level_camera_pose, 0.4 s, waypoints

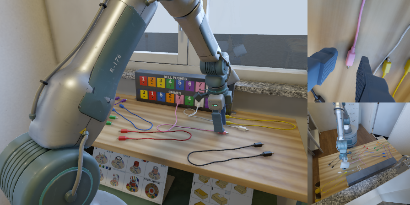R 246 416 735, 22 96 15, 40 -23 89, 34. Base. Camera 460, -1 40 91, 100 3 0
R562604434522596515540477589034 B500500500

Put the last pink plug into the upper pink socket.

R562612434520597516539477589017
